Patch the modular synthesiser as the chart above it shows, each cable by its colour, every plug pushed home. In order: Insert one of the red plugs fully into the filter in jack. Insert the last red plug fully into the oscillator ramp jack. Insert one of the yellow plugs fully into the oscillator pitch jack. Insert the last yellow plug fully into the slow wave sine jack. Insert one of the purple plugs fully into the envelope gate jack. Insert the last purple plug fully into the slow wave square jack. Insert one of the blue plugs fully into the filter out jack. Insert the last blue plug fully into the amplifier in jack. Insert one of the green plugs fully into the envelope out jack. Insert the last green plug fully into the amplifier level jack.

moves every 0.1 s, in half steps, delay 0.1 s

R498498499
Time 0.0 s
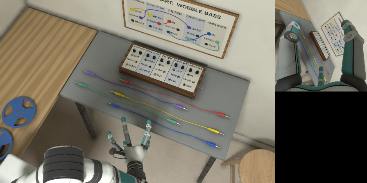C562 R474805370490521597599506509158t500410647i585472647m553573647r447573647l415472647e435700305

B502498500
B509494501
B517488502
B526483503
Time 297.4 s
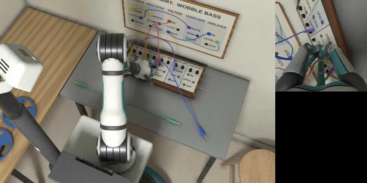C562 R502854475559570540421541546004t500486647i506496644m506507645r495506644l484502648e464716410

R501508498
R500508500
R501506498
R501506496
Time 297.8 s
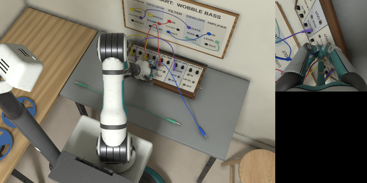C562 R502857475559570541421541546004t500486647i506496644m506507645r495506644l484502648e464718411

R501506496
R501508496
R501510496
R501512496t501517490i487507490m489486489r510487489l525496486
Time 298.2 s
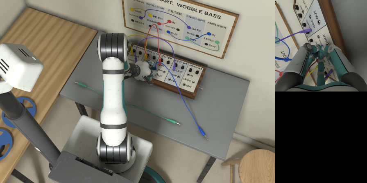C562 R502858475559570541421541546004t500486647i506496644m506507645r495506644l484502648e464719412

R502512499t501519488i485507488m488485487r511486487l528497484
R501496498500500500500t501520487i483508486m486483485r513484485l530498482
Rt501520487
Rt501520487l529497482
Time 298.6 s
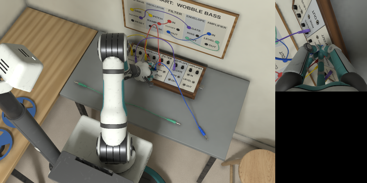C562 R502859475559570541421541546004t500487647i505496643m506506645r496506644l485502647e463720413

Rt501520487
hold
hold
R503496497t501515491i488506491m490488490r508488490l521499488
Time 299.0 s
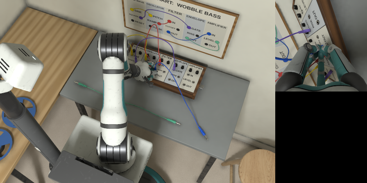C562 R502859475559570541421540546004t500487647i505496643m506506645r496506644l485502647e464720413

R504496499t500504498i496502498m497496498r503496498l506499498
R504496499t500499500i501500500m500501500r500501500l500499500
R504496499l500499500
R506496500t500499499i500500499m499500499r499501499l500499499
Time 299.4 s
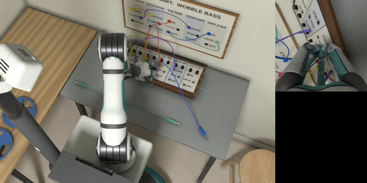C562 R502859475559570541421541546007t500485647i507495644m508508646r496507644l483503648e464720413

R508496502498498501500i500500499m499500498l500498499
R508492502485490508500t500497500i502499500m501501499r498502500l498497500
R508488500473480515500t500493500i508498501m503505500r495507501l494494499
R508486500473478515500t500490499i513497502m505509501r492511502l492493499
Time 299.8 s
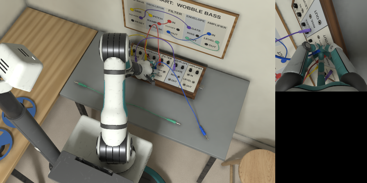C562 R503858476555575538417541539012t500482647i508495644m509510645r494508644l481501648e465718412

R506486502478480512500t500494499i513498502r491512502l495493499
R504488501478482512500t500498500i509499502m503506501r494507502l499495500
R504490501480484513500
R506490502480484511500i502500501l501498500
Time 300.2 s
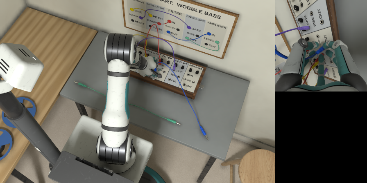C562 R504856476542586530409538519032t500475646i521493646m514518646r486519646l476494647e470714407

R506490500481484509500
R504492499488488507500m500501500
R501496498494496505500
hold
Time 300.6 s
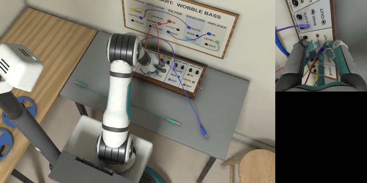C562 R505855477534591523406533506032t500476647i522493647m514519647r485520646l477493646e473713406

hold
hold
R501498496
hold
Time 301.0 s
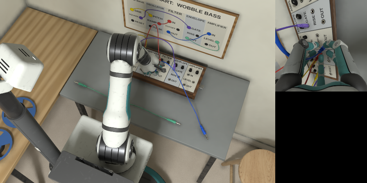C562 R505855477534591523406533507033t500476647i522493647m514519647r485520646l477493646e473713406

R501498496
hold
R501498496
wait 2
Rt500502500i498501500m499498500r501499500l502501500
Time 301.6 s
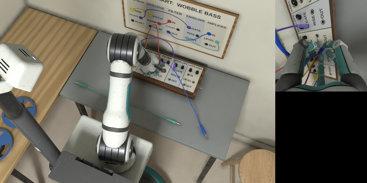C562 R505855476534591523406533507033t500476647i522493647m514519647r485520646l477493646e473713406

Rt500505500i495502500m497496500r503497500l504501500
Rt500505500l504501500
Rt500505500i495501500m497496500r503496500l505501500
Rt500505500i495501500m497496500r503496500l505502500
Rt500505500i495501500m497496500r502496500l505502500
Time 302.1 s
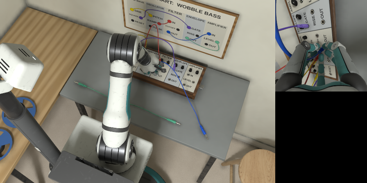C562 R505855476534591523406533507022t500481647i517494647m511515647r488516646l481494647e473713406

Rt500505500i495502500m497496500r503496500l505502500
Rt500506500i495502500m497495500r503496500l505502500
Rt500505500i495502500m497495500r503496500l505502500
Rt500501500i494502500m499499500r503496500l506502500
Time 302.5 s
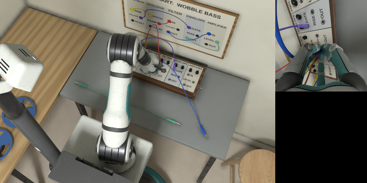C562 R505855476534591523406533507012t500487647i512496647m508511647r491512647l486496647e473713406

Rt500500499i493502500r503496500l501500499
Ri498501499r503495500
Rt500512494i485505490m491486491r508489492l516505490
Rt500527482i466511469m479470472r520473472l536511471
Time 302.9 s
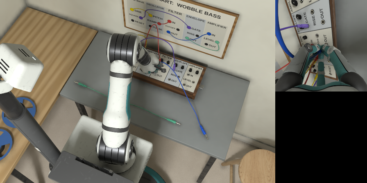C562 R505855476534591523406533507010t500486647i510497649m508511648r493509648l486496648e473713406

Rt500537468i454515446m472461450r527463449l547515449
Rt500539464i454516441m472461445r527462444l548515443
Rt500538465i454516442r526463446l547514444
hold
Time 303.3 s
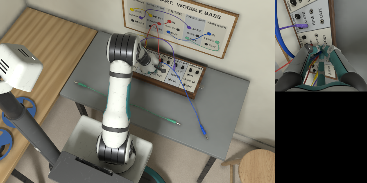C562 R504855476533592522406532506004t500490646i508496647m506508646r495508646l489498646e473713406

R506502502501500498500
R506508502499500498500
R506516502496500499500
R506522502494500498500
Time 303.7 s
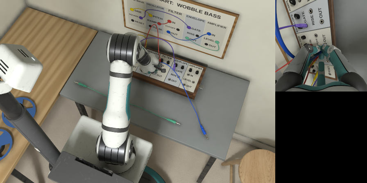C562 R504856476532592521405532506004t500489646i508496647m506508646r495508646l489498646e473713406

R506528500494500498500
R506534500494500498500
R506536500
R507530498498500499500
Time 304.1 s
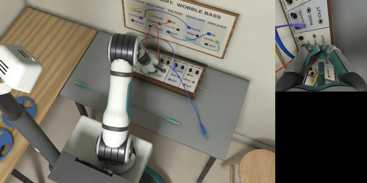C562 R504859476532593518405532505004t500489647i508496647m506508646r495508645l489498646e473716409

R505530497
hold
R507528498
R507520498
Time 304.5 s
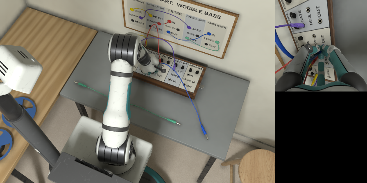C562 R504859476532593518405531505004t500489647i508495647m506507646r495507645l489497646e474717409

R507514498
hold
R505514497499500498500
hold
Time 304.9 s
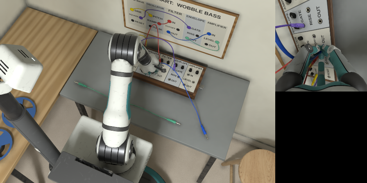C562 R504859476531593517405531504004t500489647i508496647m506507646r495507645l489498646e474716409

hold
R505512497r526463447
R503506497t500533471i459515452m475466455r523467456l543512454
R501500496t500513488i480508480m487484482r511484482l522506481
R501498496500498500500t500490498i510499497m505508498r494508498l493497497
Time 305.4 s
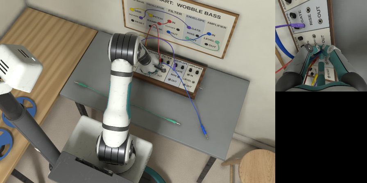C562 R504859476531593517405531504004t500489646i508496647m506508646r495508645l489498646e473716409

Rt500482501i520495501m511516501r488515502l484494501
R500492494501500498500t500481502i522495502m513518503r486518503l481493502
R497490495t500488502i516496503m509512503r490513503
R495484496t500497501i506499501m503504501r496505501l494498501
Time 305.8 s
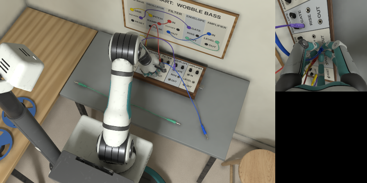C562 R504859476531593517405531504033t500474646i523492646m514519646r486519646l477493646e473716408

R493476494i501500500l500500501
R485464487t500501500i499500500r501499500l502500500
R480458477500498500500
R490458455492492498500
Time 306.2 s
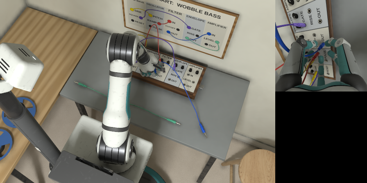C562 R502854475532593517405532504043t500471647i529491647m517523647r482524647l472491647e472712405

R508466429483486495500i499500500
R532478414473476492500
R550490410465470490500
R561496414463468491500
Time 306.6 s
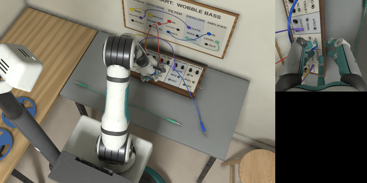C562 R503847462534594510407535490042t500471647i528491647m517523647r483524646l472491647e471705397

R565498415460468494500
R567500416459470498500
R567502416460472501500
R568502418460472503500
